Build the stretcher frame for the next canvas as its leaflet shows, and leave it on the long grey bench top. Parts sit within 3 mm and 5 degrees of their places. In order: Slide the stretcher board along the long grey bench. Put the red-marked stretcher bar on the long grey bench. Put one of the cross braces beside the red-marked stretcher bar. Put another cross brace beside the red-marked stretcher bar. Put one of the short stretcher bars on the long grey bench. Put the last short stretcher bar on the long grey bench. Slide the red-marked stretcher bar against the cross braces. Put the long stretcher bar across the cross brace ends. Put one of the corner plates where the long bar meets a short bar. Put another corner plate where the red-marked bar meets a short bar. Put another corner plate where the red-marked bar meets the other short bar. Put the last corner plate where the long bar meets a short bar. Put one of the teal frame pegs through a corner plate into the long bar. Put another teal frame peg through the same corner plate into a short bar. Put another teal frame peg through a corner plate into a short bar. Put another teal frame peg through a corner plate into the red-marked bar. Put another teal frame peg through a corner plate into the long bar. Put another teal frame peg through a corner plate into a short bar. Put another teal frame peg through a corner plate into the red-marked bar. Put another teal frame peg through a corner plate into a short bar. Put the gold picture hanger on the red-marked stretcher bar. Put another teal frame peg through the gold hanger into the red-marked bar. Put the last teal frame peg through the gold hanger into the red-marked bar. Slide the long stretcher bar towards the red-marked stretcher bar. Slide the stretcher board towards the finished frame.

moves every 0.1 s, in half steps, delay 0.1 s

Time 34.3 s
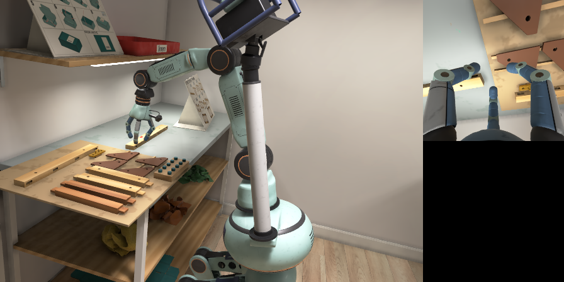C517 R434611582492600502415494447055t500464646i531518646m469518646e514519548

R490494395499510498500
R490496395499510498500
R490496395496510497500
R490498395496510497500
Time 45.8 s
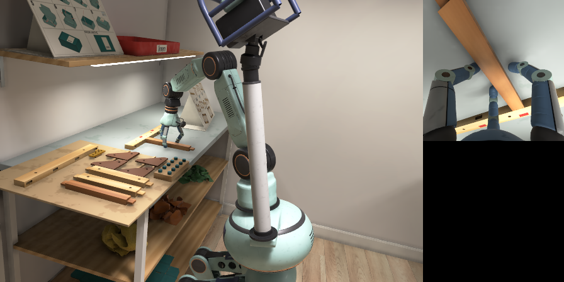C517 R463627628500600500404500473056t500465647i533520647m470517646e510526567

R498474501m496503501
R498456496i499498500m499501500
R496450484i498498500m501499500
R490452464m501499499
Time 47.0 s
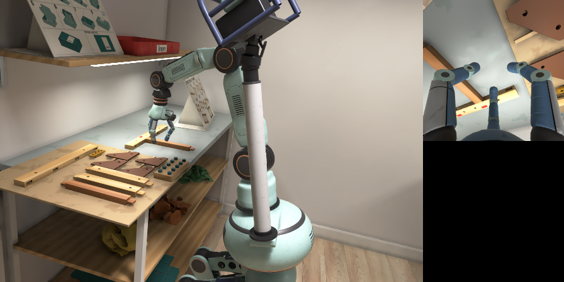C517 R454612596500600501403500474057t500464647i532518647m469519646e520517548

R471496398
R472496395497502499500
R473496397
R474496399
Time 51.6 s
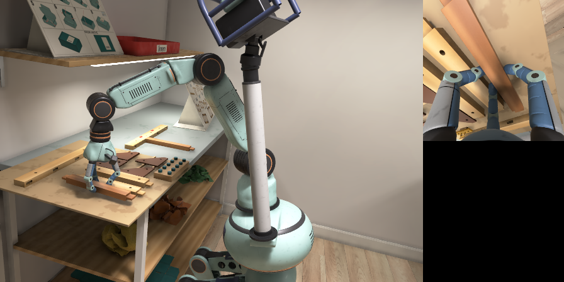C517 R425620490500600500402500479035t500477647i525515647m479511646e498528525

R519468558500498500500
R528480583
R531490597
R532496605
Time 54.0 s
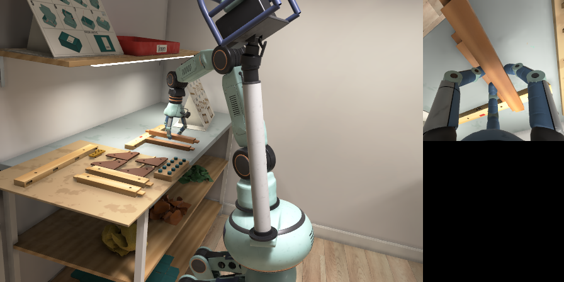C517 R469613620500600499403500475035t500477646i526515647m479510646e518519555

R532502605t500504498m504501499
R532504605
R533510598503498501500
R529518586t500503499i492493497m504501499
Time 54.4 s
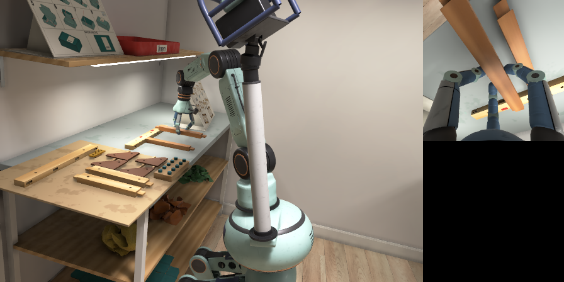C517 R477614643500600499403500475034t500478646i526515647m479511646e515525568

R520530560
R511540537
R504544516
R502542504
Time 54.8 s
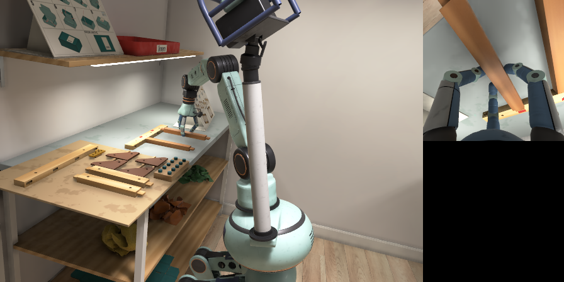C517 R481621655500600500403500475035t500477646i526515647m480511646e514531579

R499534498m504502499
R496522500
R492512502
R490506503
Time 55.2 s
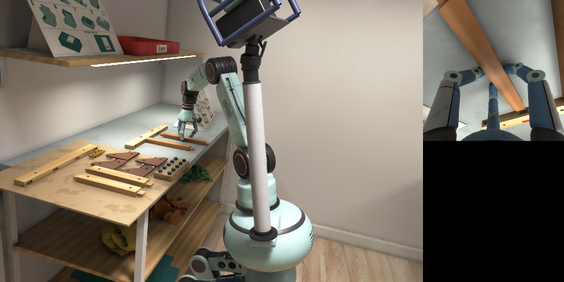C517 R480627655500600500403500475035t500477646i527514647m480511646e512532581

R490506503
Ri490497498m503499499
hold
hold
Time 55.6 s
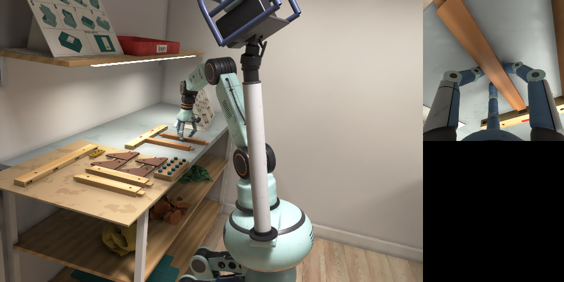C517 R479627655500600500403500474034t500477646i527513647m480510645e512533582

R489506501500502500500
R480506501500504500500
R477506503
R478506505
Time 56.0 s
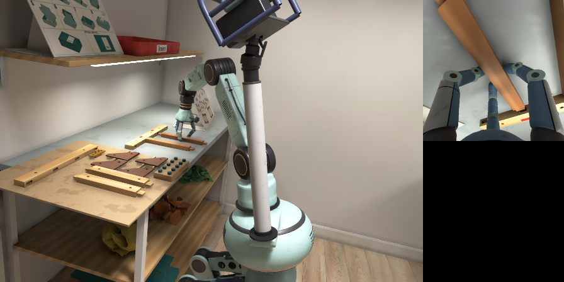C517 R477627655500600500403500476034t500477646i527513647m480510645e511534582

R476506506
R471506506
R474506507
R478506505
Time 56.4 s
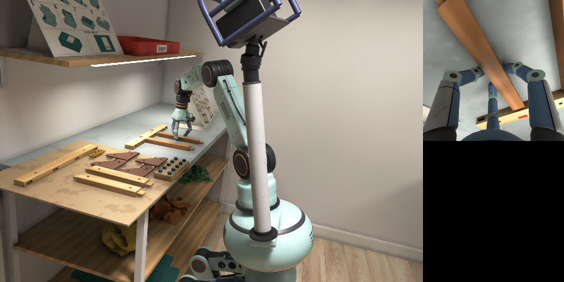C517 R472627657500600500403500476034t500477646i527513647m480510645e509536584

hold
R494506501
hold
hold
Rt500503499i493498498m502500499
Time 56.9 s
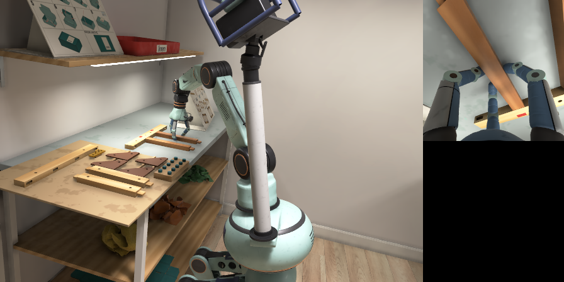C517 R470627657500600500403500476034t500477646i527513647m480509645e508538585

Rt500501500i498499500m501500500
Rt500499500i501500500m499501500
Rt500497500i503502500m497502500
Rt500495500i504503500m495503500
Rt500488500i508506500m491507500
Rt500486501i508507501m492506501
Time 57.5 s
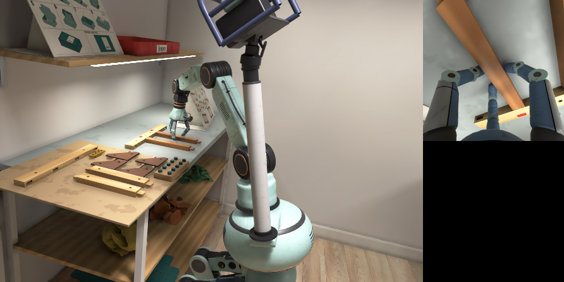C517 R469627657500600500403500476041t500474646i529514646m476511645e508538585

Rt500487501i508508501
Rt500491501m497503501
Rt500497501i500502501
Rt500503500i496498500m503499500
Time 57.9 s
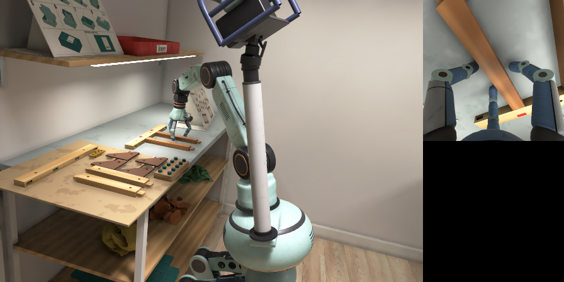C517 R469627657500600500403500476058t500462646i534520646m471516646e508538585

Rt500506499i493496499m505498499
hold
R500502500
R500484500t500500501i501500500m498501500
R499464498t500495501i505503501m492504501
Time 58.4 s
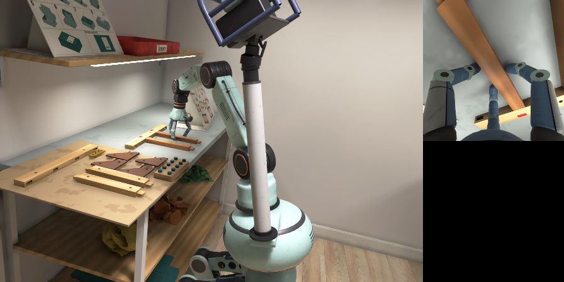C517 R470627657500600500403500476048t500466645i529517645m475515645e508538585

R496452488t500492501i508505501m489506501
R494448476t500493500m491505501
R487456450
R482468428
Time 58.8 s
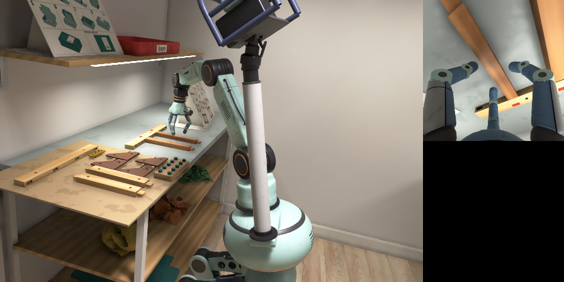C517 R469618655500600500403500476065t500459647i535520646m466520646e509534581

R477480408m499501500
R474488399
R473494397
R475494396
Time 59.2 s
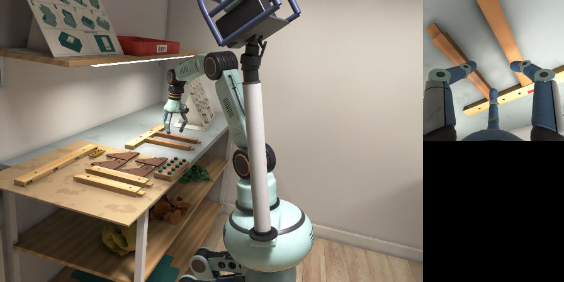C517 R464613636500600501403500476069t500457646i536521646m463521646e512526568

R475494396
R475496396
R472496395497502499500
R473496397
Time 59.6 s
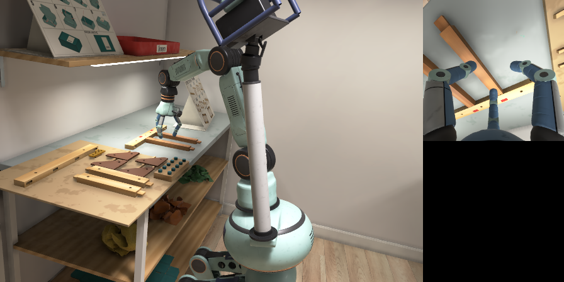C517 R458612613500600501403500476069t500457646i536521646m463521646e516520555

R475496396
R474496394
R473496397
R472496395
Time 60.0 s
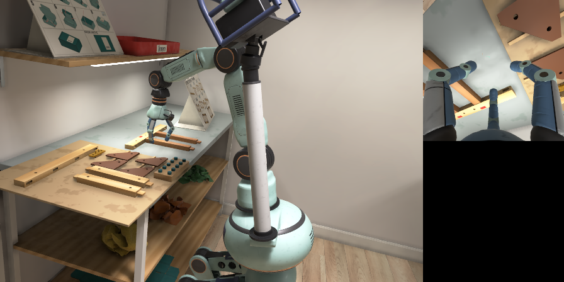C517 R453612590500600500403500477069t500457646i536521646m463521646e520517547

R474496394
R474494394
R473496397
R473496397
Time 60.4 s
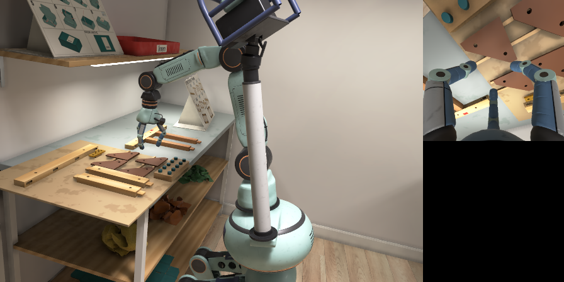C517 R447611568500600500403500477069t500457646i536521646m463521646e523515543

R475496396
R475496396
R472498395
R472498395
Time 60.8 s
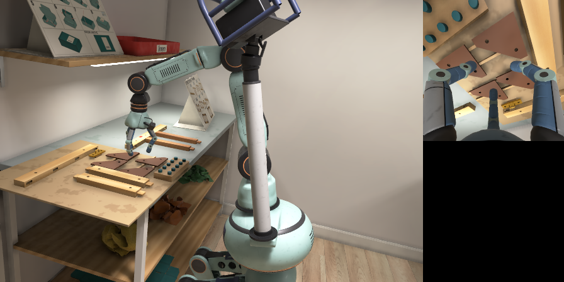C517 R441610545500600500403500477069t500457646i536521646m463521646e522516541

R473496397
R473496397
R475500400
R476506407500500500500
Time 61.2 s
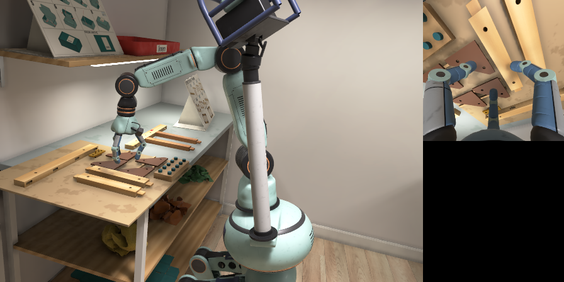C517 R436609525500600500403500477069t500457646i536521646m463521646e515518538

R482514428
R487522450
R493524474
R498520492
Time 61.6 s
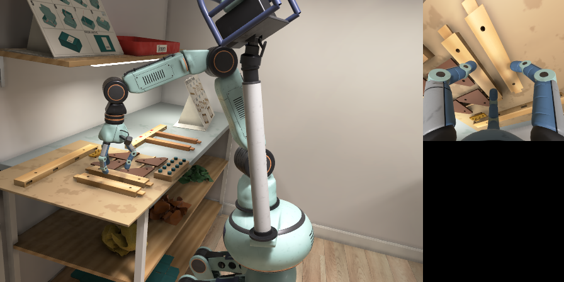C517 R431612506500600501403500477069t500457646i536521646m463521646e508521533

R501514502
R499508503
R500504500
R500502500
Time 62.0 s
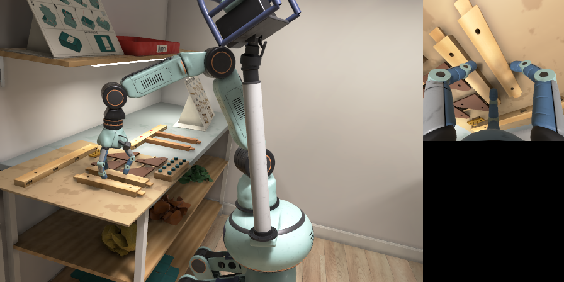C517 R431615505500600500403500477069t500457646i536521646m463521646e507522532

hold
hold
R497522499500502500500
R495542498
R495542498
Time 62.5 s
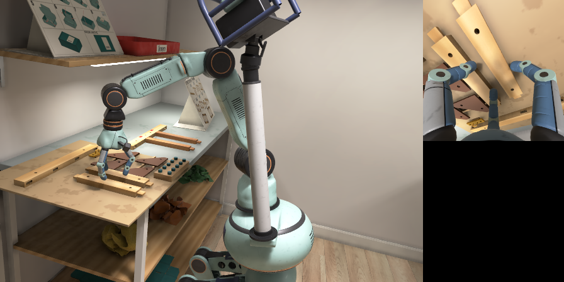C517 R430617505500600500402500478069t500457646i536521646m463521646e506522532

R498532501
R501522502
R500514500
R500508500
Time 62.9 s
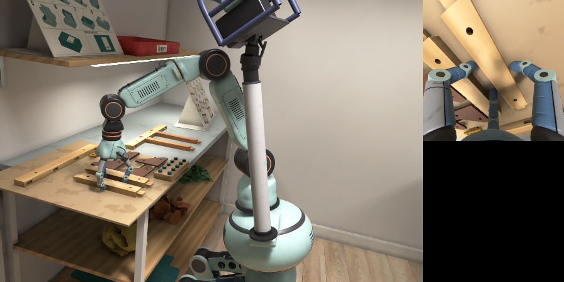C517 R430624505500600500402500478069t500457646i536521646m463521646e503524531

hold
hold
hold
Rt500512500i490494500m510494500
hold
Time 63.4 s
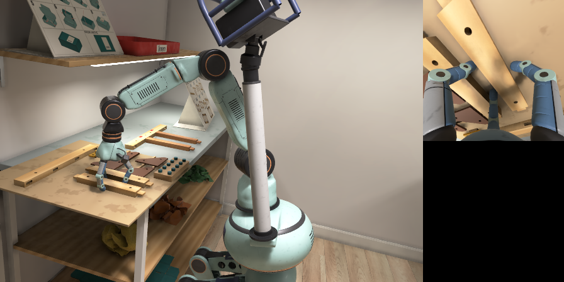C517 R430625505500600500402500478069t500457646i536521646m463521646e502524531

Rt500511500i491494500m510494500
Rt500499499i498499499m501500499
Rt500500499i495497498m502500499
hold
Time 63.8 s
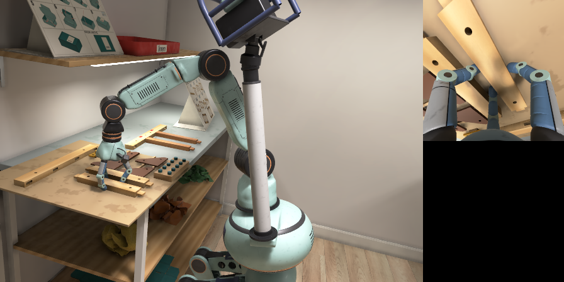C517 R430625505500600500402500478053t500466646i531518647m471516646e502524531

R500488500t500506499i491494498m507499499
R500466500
R504452507
R508452523
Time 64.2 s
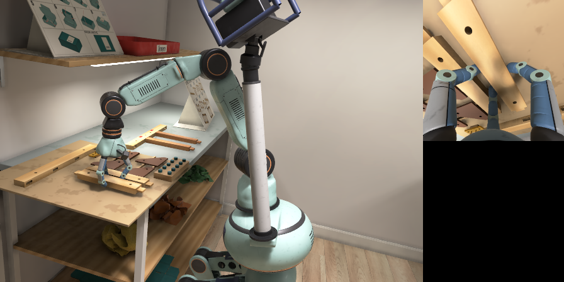C517 R430621505500600500402500478050t500469646i531518647m472515646e504524531

R517462545
R526476570m505501499
R533486589
R538494598500498500500
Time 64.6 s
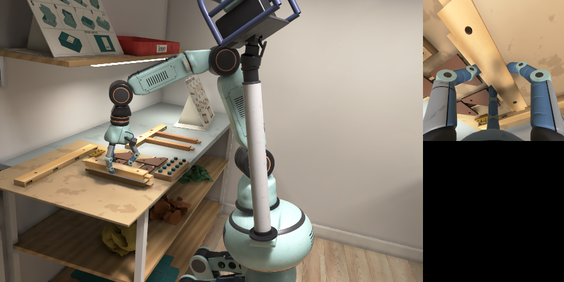C517 R434614517500600500402500478049t500469646i531518647m473515646e511520536

R540498601
R538500602
R538500602
R539498604
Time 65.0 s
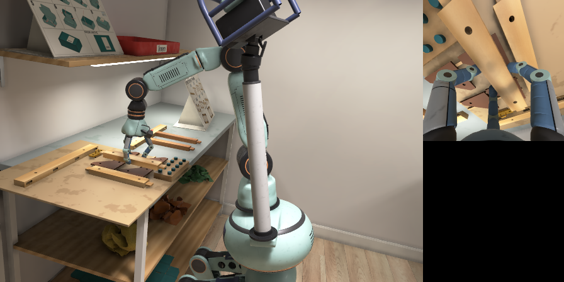C517 R443614539499600499403499477049t500469646i531518647m473515646e521516540

R539498604502498499500
R539500604
R540500601m505502499
R539500604
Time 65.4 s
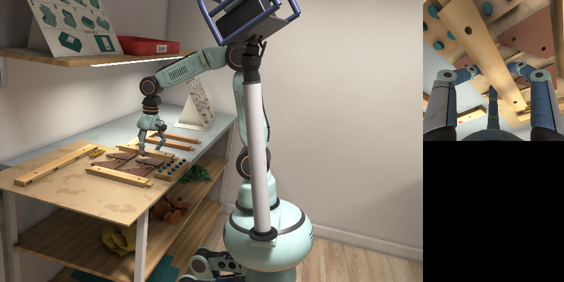C517 R452614561500600499403500476049t500469646i531518647m473515646e527514542

R538500602
R537502600502498499500m504497498
R536506599
R533514589
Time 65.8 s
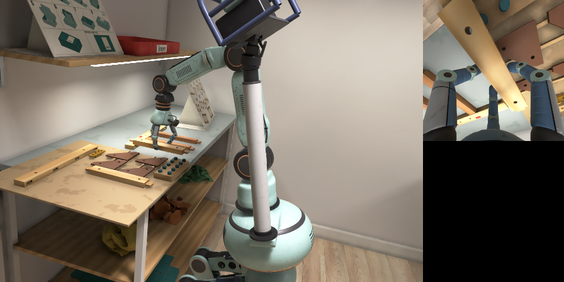C517 R460614583500600499403499475049t500469646i531518647m473514646e527514542

R526524572m505501499
R518534547
R509540525
R503544510
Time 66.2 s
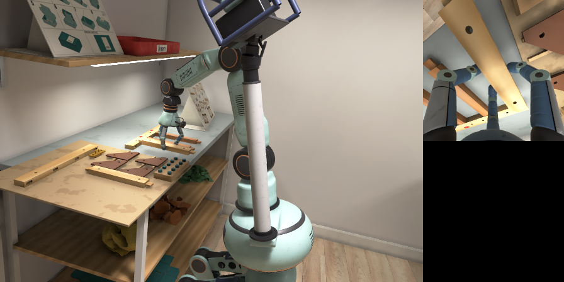C517 R465620596500600500403500475048t500469646i531518647m473513645e523516546

R499538503
R497530499
R494516501
R492506502m505502499
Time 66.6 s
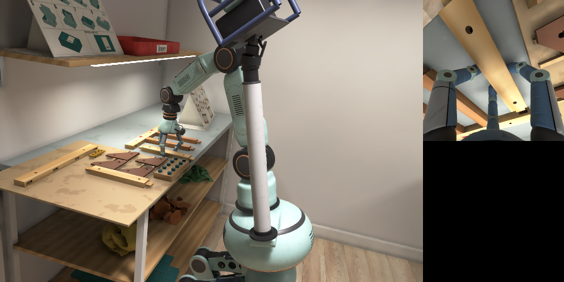C517 R465627597500600500403500475048t500469646i531518647m473513645e520517549

R492502502
R494502501
hold
R498502501
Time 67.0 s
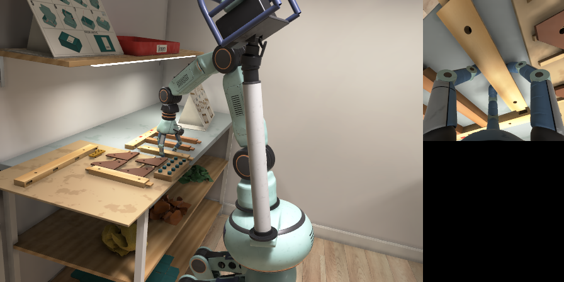C517 R464627597500600500403500475048t500469646i532517647m474513645e519518550

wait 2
R490502503500498500500m505503500
R482502505
R480500506
R480500506
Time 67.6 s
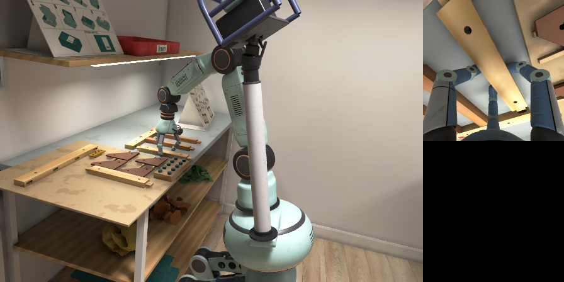C517 R462627598500600499403500474048t500469646i532517647m474514646e517518551

R479502507m504499499
R476502506
R478500505
R482500505
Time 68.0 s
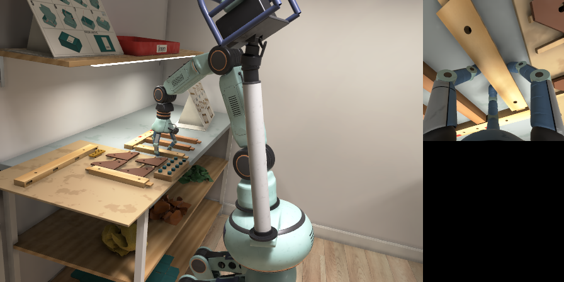C517 R457627599500600500403500474048t500469646i532517647m474513646e514520553

R488502504
hold
hold
hold
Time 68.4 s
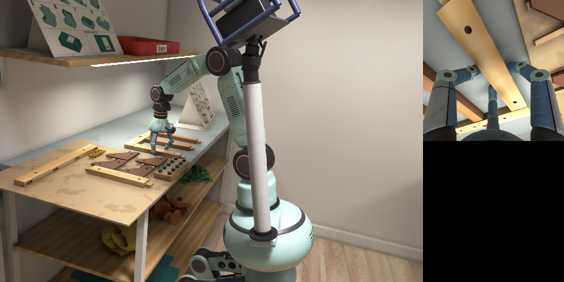C517 R455627600500600500403500474048t500469646i532517647m474513646e513521554

R496500502
R492500502
hold
hold
Ri491495498m505501499
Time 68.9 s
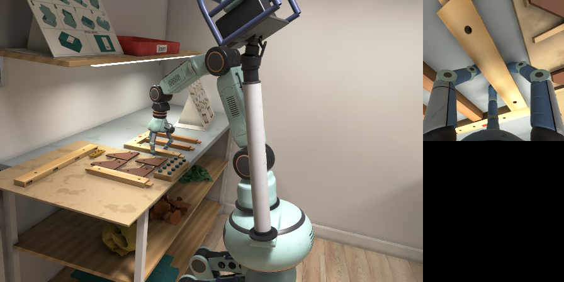C517 R454627600500600500403500474048t500469646i532517647m474513646e512521554

hold
Ri493496498m504501499
Rt500501500i498499500m501500500
Rt500499500i501501500m499501500
Rt500497500i503501500m497502500
Rt500495500i504502500m495503500
Rt500490500i507504499m490507500
Ri506505499m493506500
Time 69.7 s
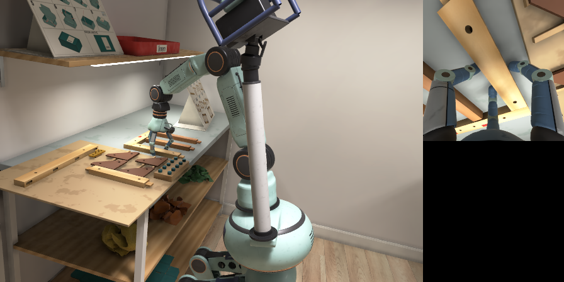C517 R454627600500600500403500474057t500465646i535519647m470515646e512521554

Ri503503499
Ri498499500
hold
hold
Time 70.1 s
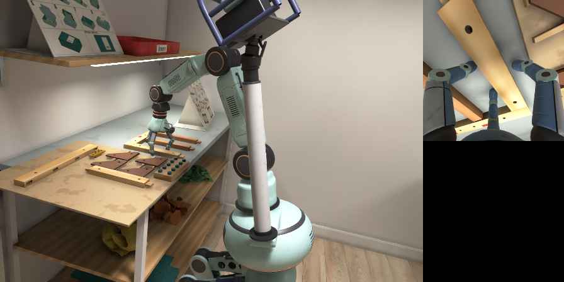C517 R454627600500600500403500474069t500458646i538522646m464520646e512521554

R500480500t500501500i498499500m502499500
R500462500t500505499i494497499m507497499
R498452492t500501500i497499500m502499500
R493450479t500505500i494496499m506497499
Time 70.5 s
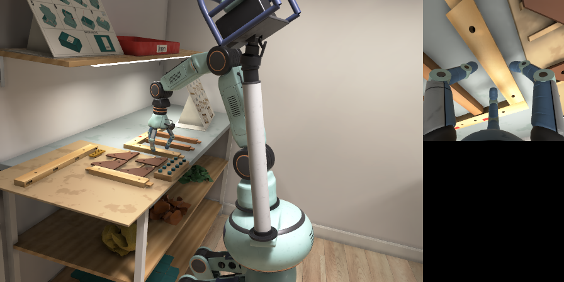C517 R454622600500600500403500474061t500461646i534520646m468519646e514520553

R487456455t500499501i502501501m497502501
R484466434
R480478415500502500500
R479486407
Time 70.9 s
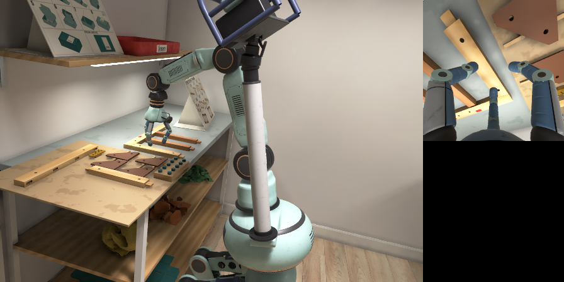C517 R451613589500600500403500475063t500460647i534520647m466520646e518517548

R476490402t500499500
R477492404
R477492404498502501500
R476492402
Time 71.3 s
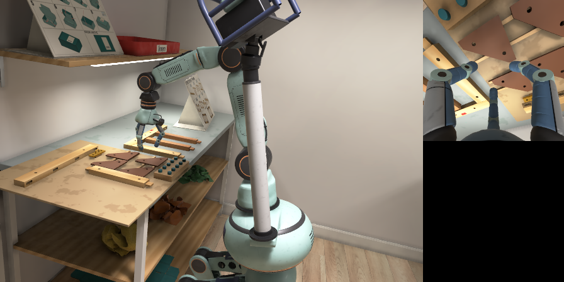C517 R446611568500600501403500475065t500459647i535520647m465520647e522516544

R478494401497502499500
R477494401
R476494402498502501500
R476494402
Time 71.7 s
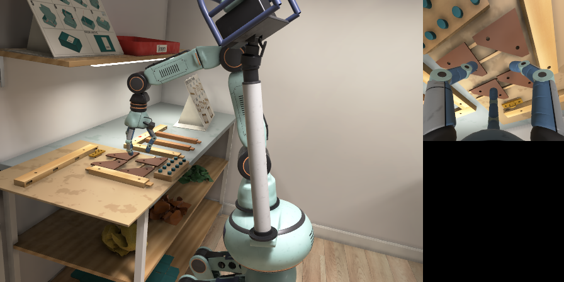C517 R441610546500600501403500477065t500459647i535520647m465520647e521516542

R479498407
R478502415497502499500
R484512434
R490520455
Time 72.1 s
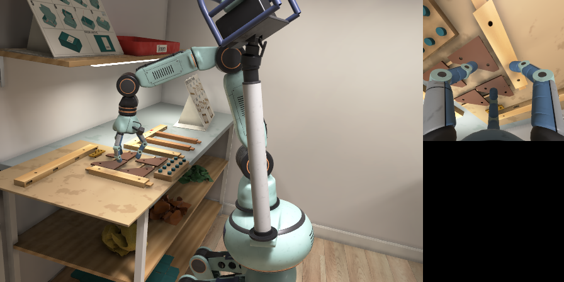C517 R436609527500600500402500479065t500459647i535520647m465520647e517517539

R495522478
R499520494500500500500
R500514500
R500508500
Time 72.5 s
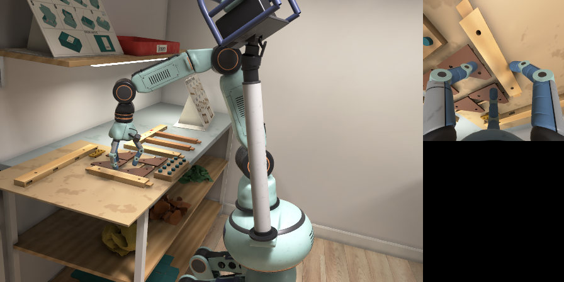C517 R435614522500600500402500479065t500459647i535520647m465520647e513519538

hold
hold
hold
R497508499
R494516497
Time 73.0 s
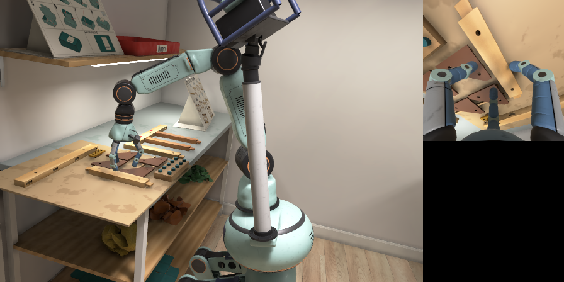C517 R435615522500600500402500479065t500459647i535520647m465520647e513519538

R493524495
R493530495
R496528497
R499522498
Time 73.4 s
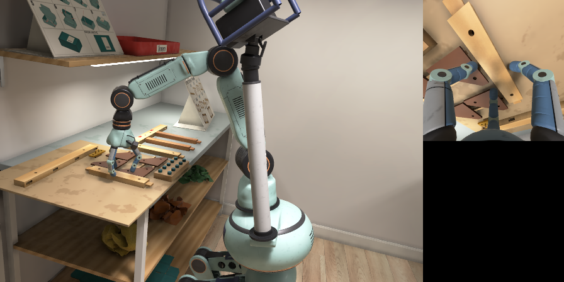C517 R433620521500600500402500479065t500459647i535520647m465520647e510520537

R498512492
R497504486
hold
R500500500
